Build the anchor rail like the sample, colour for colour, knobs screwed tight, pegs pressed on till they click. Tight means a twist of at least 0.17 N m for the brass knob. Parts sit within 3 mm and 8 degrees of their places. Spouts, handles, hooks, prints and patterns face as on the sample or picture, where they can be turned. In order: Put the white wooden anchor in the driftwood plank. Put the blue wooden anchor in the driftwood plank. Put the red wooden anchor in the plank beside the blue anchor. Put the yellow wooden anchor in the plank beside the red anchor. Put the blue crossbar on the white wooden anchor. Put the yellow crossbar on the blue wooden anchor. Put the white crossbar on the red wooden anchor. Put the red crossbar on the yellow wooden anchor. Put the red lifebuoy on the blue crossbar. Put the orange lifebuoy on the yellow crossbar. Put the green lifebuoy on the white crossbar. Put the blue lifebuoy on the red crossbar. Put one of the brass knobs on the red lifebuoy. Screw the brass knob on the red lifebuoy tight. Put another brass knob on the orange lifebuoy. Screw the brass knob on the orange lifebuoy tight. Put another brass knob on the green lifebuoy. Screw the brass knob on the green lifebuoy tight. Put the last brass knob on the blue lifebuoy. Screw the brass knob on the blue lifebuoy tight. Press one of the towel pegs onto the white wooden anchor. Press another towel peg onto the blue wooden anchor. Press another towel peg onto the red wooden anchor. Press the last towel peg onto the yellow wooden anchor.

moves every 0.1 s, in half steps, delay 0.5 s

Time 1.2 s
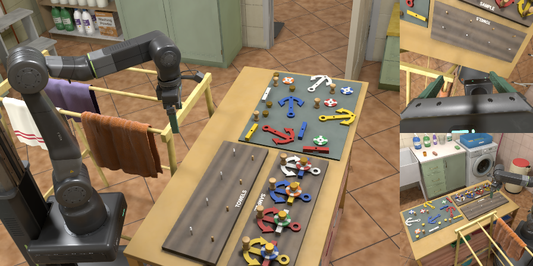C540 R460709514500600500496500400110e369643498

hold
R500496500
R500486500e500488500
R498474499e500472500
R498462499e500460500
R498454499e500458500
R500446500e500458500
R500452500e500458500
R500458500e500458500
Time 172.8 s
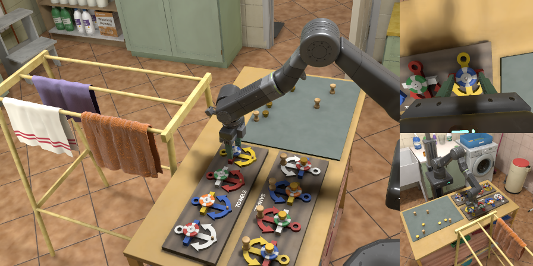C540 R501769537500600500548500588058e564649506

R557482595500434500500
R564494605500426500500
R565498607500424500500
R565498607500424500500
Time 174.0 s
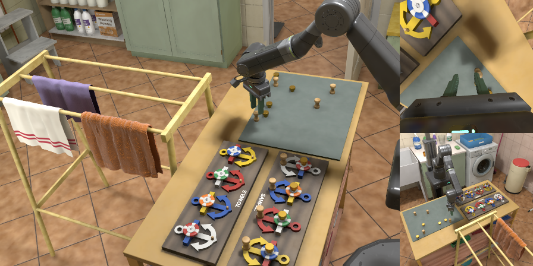C540 R528756581499600500446500584037e580641529

hold
R501500498
hold
hold
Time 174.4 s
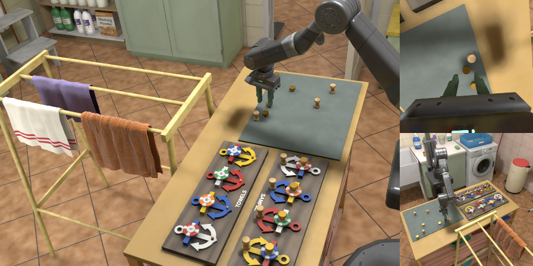C540 R535761594500600500423500563037e582645538

hold
hold
R500498496
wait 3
R501510498
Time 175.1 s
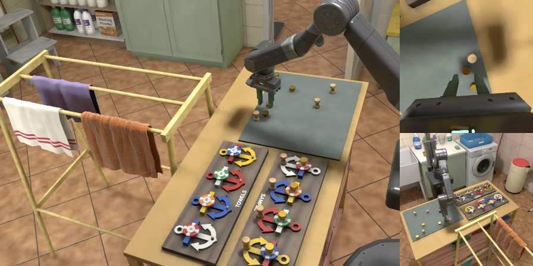C540 R536763594500600500422500563037e582646538

R501524498
R501538498
R503544499
R503538499
R503526499
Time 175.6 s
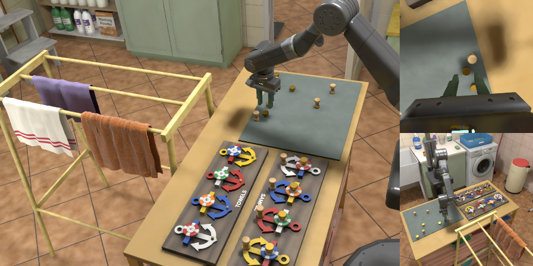C540 R535763594500600500422500563037e582646538

R501512498500500500500
hold
hold
R501498498500500500483
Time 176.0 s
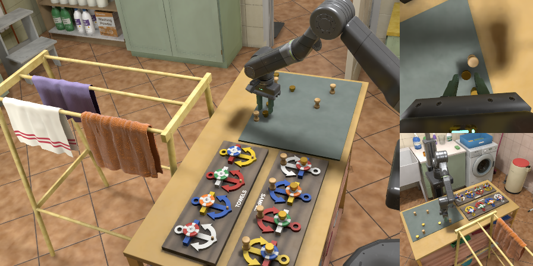C540 R535770594500600500422500563037e579650540

hold
hold
hold
hold
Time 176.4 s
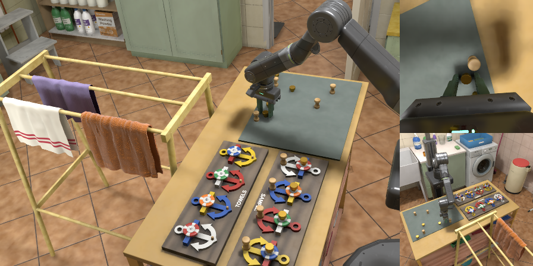C540 R535774594500600500422500563037e578652541

R501498498500500500495
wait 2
R503482499
R503464499
R501440498
R498426493500498500500
R490428477500490500500
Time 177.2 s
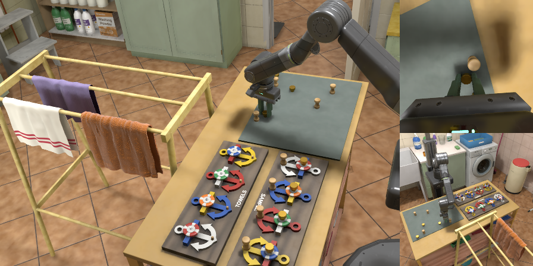C540 R535774594500600500422500563024e578652541

R481444454500480500500
R465464424500466500500
R451478399500454500500
R446490386500446500500
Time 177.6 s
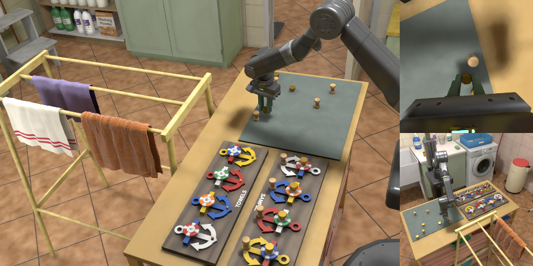C540 R535767594500600500422500563024e580648539

R445496384500446500500
R445498384500446500500
R445498384500444500500
R446498385500444500500
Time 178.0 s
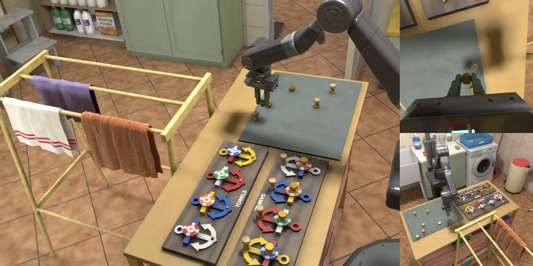C540 R531755585500600500414500550024e582640531

R446498385499446502500
R445498384497446501500
R445498384498446499500
R445498384500446500500
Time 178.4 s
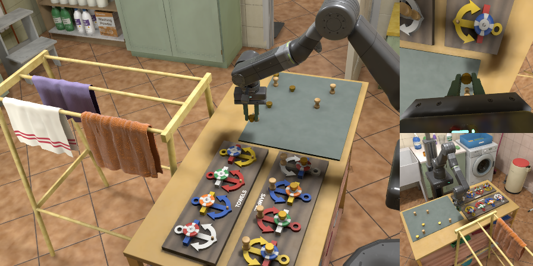C540 R518754560500600500401500512024e577638517

R446498385499446502500
R446498386499446502500
R446498386500446500500
R446500386500446500500
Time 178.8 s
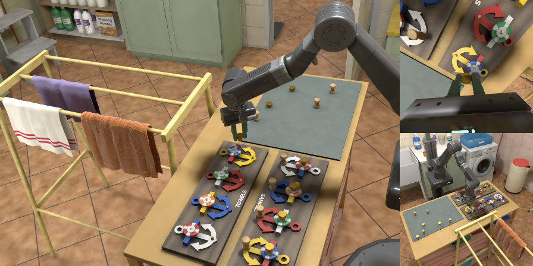C540 R505754535500600500404500471024e572639503

R446498386497446501500
R446498386497446501500
R446498386500446500500
R446500386500446500500
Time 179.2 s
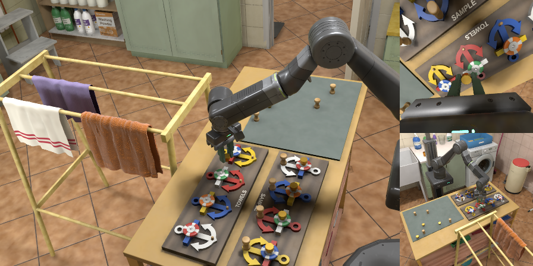C540 R493754510500600500424500435024e567643490

R447500389499446502500
R452506397497450501500
R458512410497456501500
R471524442499472502500
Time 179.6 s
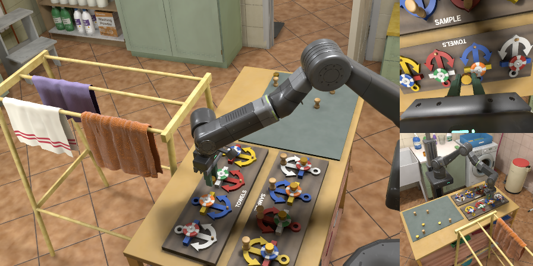C540 R480754486500600500456500410024e561651477

R488528471499486502500
R499522491
R501512498500498500500
R502506501
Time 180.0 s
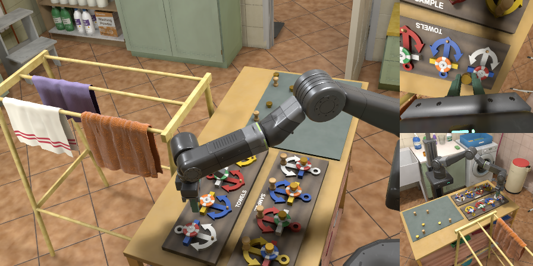C540 R468755462500600500495500400024e555665464

hold
hold
R504496501
hold
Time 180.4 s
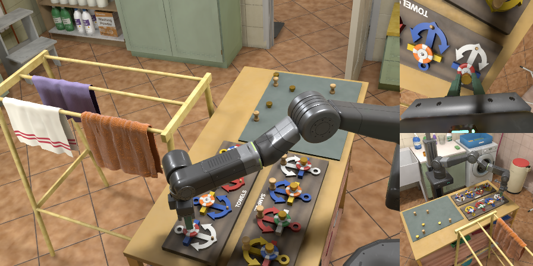C540 R463760453500600500509500400024e552674460

R504498501
R504500501
R504504501
R502508501
R502508501
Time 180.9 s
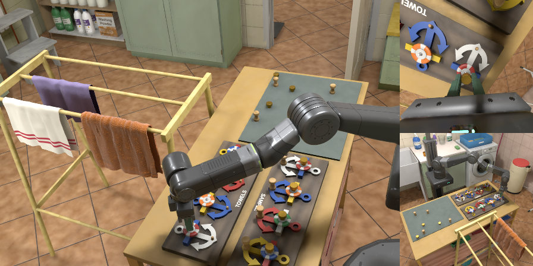C540 R463761453500600500510500400024e552675460

R503508499
hold
R502498501
hold
hold
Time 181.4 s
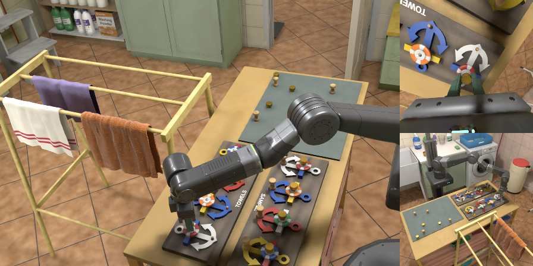C540 R463763453500600500509500400024e551676460

hold
R503498499
hold
R503498499500504500500
R503498499500538500500
R503500499499582502500
R503500499499608502500
R503500499500616500500
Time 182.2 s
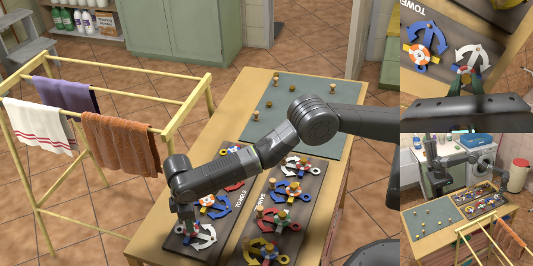C540 R463764453500600500509500400024e551676460

R503500499500616500500
R503500499499616502500
R501500498499616502500
R501500498498614499500
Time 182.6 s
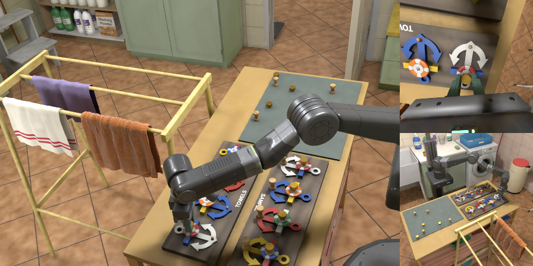C540 R463764453500600500470500405024e551676460

R501500498498614499500
R501500498499616502500
R501500498499616502500
R501500498500616500500
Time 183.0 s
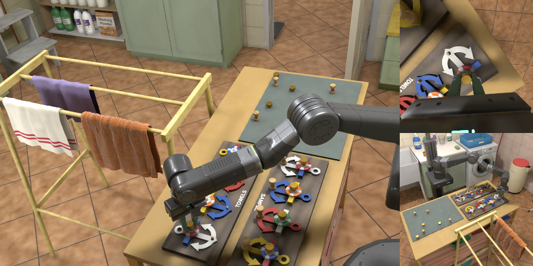C540 R463764453500600500408500460024e551676460

R501500498500616500500
R501500498499616502500
R501500498499614502500
R501500498499614502500
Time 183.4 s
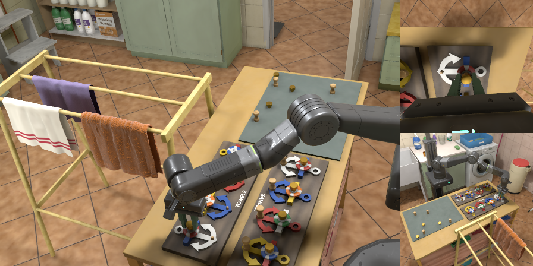C540 R463764453500600500409500542024e551676460

R501500498499616502500
R501500498499616502500
R501500498499616502500
R501500498499616502500
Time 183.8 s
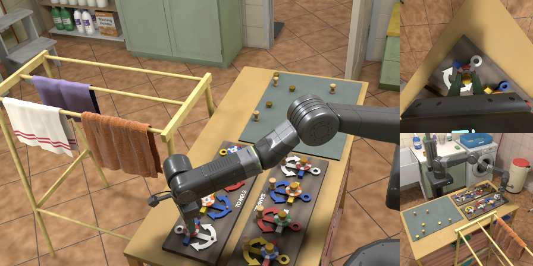C540 R463764453500600500472500596024e551676460

R503500499499616502500
R503500499499614502500
R503500499500614500500
R503500499500616500500
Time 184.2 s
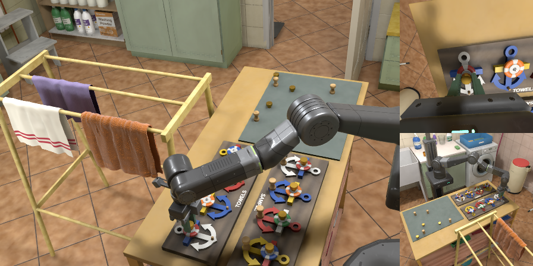C540 R463764453500600500554500584024e551676460

R503500499499616502500
R503500499499616502500
R503500499499616502500
R503500499500612500510
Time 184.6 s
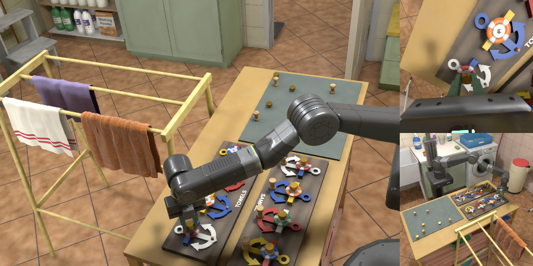C540 R463764453500600500599500516024e551676460

R503500499500576500507
R503500499499532502500
hold
hold
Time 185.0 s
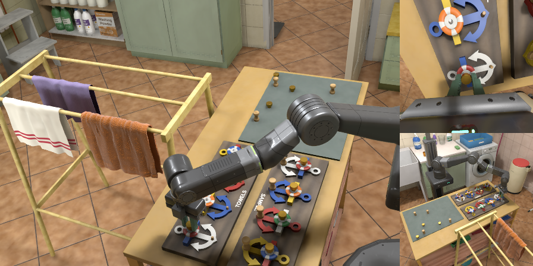C540 R463764453500600500577500436024e551676460

hold
hold
hold
hold
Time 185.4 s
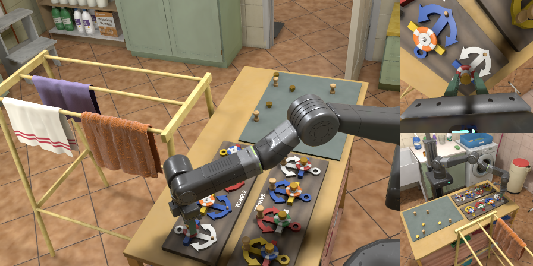C540 R463764453500600500541500409032e551676459

hold
R503496503
R505496504
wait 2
R502498501500454500500
R502498501500406500500
R502498501500388500500
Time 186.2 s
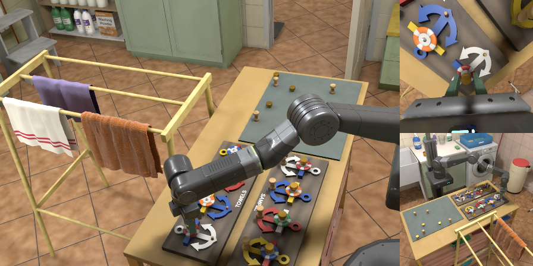C540 R463764453500600500541500409031e551676460

R502498501500386500500
R502498501500386500500
R504498501500386500500
R504498501500386500500
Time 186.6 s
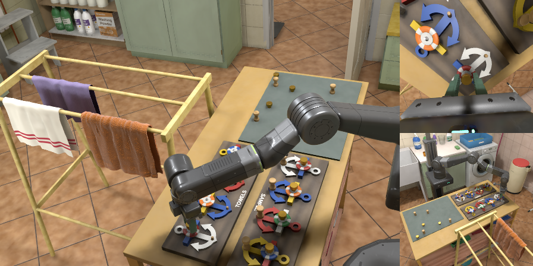C540 R463764454500600500553500415031e552675460

R502498501500386500500
R502498501500386500500
R504498501500386500500
R504496501500386500500
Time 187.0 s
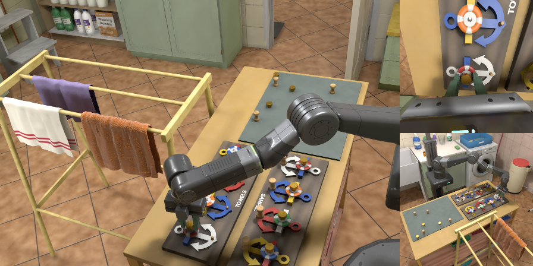C540 R463764453500600500599500483031e551676460

R502498501500386500500
R502498501500386500500
R504498501500386500500
R504496501500386500500
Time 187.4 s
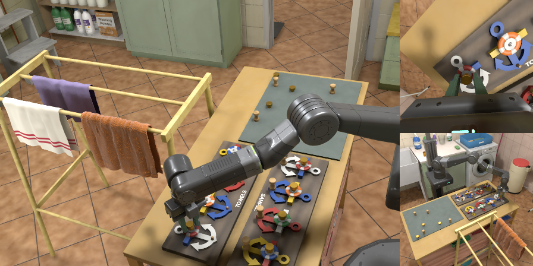C540 R463764453500600500578500563031e551676460

R502498501500386500500
R502498501500386500500
R504498501500386500500
R504496501500386500500
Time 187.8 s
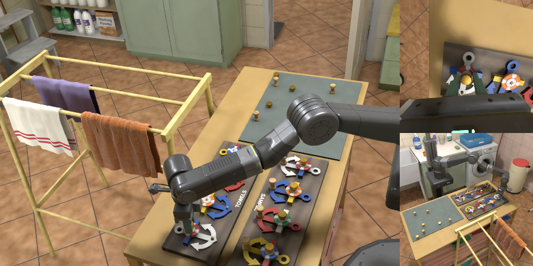C540 R463764454500600500504500600031e551676460

R502498501499386502500
R502498501499386502500
R502498501500386500500
R504498501500386500500
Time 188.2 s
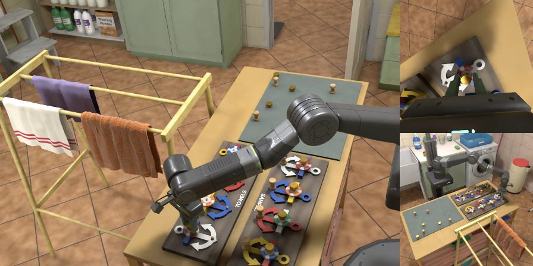C540 R463764454500600500428500569031e551676460

R504498501500386500500
R502496501500386500500
R502498501500386500500
R502498501499386502500
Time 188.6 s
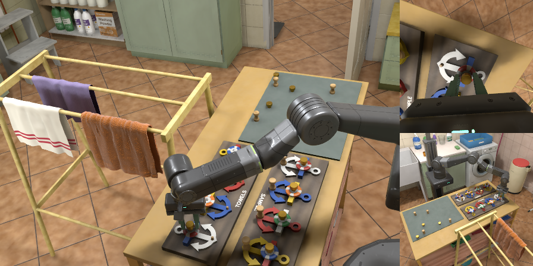C540 R463764454500600500400500491031e551676460

R504498501499394502488
R504496501500434500500
R502498501500476500500
R502498501
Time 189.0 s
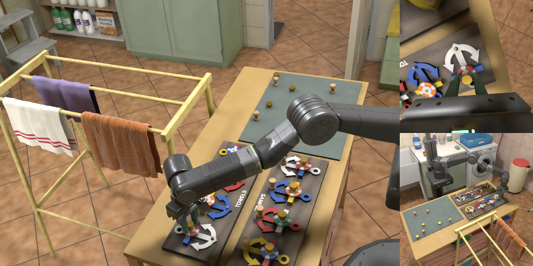C540 R463764454501600500441500419031e551676460

hold
hold
hold
hold
